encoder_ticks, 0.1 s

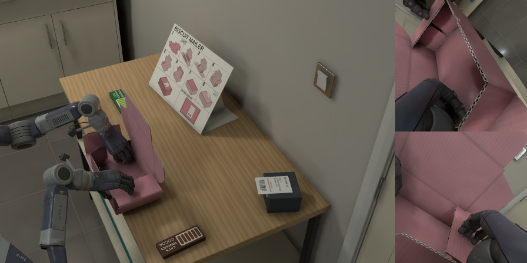R joints 35 60 -70 112 19 -89 55, 537 -113 907, 30 2 -96, 96 -3 30, 57, tips 16 14 124, 21 86 125, 4 87 125, -13 80 122, -28 82 109. L joints 19 59 -41 68 55 -87 -56, 604 114 834, 19 19 -96, -23 96 14, 13, tips 10 -29 125, 20 -45 115, 4 -69 122, -12 -76 122, -28 -78 109. Torso joints 460. Base. Camera 299 -1198 2092, 33 68 -65, 90 -44 0
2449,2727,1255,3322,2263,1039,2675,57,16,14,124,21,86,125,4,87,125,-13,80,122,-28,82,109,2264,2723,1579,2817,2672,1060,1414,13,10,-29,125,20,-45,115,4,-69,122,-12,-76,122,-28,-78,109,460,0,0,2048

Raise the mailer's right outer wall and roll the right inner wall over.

2443,2726,1256,3297,2283,1040,2668,42,17,20,124,21,83,125,4,86,126,-13,80,122,-28,82,109,2263,2716,1579,2800,2674,1069,1401,52,15,-6,124,20,-71,124,4,-88,125,-12,-90,122,-27,-89,109,459,0,0,2048
